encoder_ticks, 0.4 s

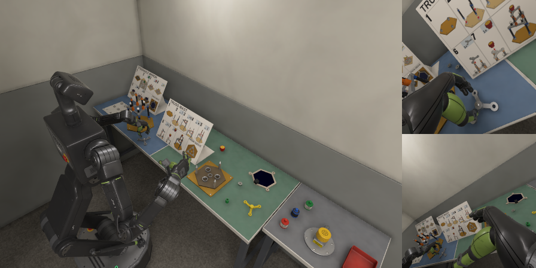R joints -14 39 73 122 -66 91 -132, 276 -381 376, 23 92 -31, 97 -25 0, 96, tips 15 -12 123, 21 106 124, 4 106 125, -13 107 122, -28 104 102. L joints 26 38 -39 116 19 -84 50, 469 191 70, -1 0 -100, -100 -7 1, 38, tips 15 -20 124, 24 -73 125, 6 -74 125, -10 -40 66, -21 -39 60. Torso joints 440. Base. Camera -196 -995 1141, 57 54 -63, 71 -70 4
1885,2492,2874,3437,1292,3081,542,96,15,-12,123,21,106,124,4,106,125,-13,107,122,-28,104,102,2340,2476,1606,3367,2264,1088,2613,38,15,-20,124,24,-73,125,6,-74,125,-10,-40,66,-21,-39,60,440,0,0,2048

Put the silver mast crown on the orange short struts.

1885,2492,2874,3437,1292,3081,542,96,15,-12,123,21,106,124,4,106,125,-13,107,122,-28,104,102,2322,2478,1604,3355,2250,1113,2618,38,15,-21,124,24,-73,125,6,-73,125,-10,-40,65,-21,-39,59,440,0,0,2048
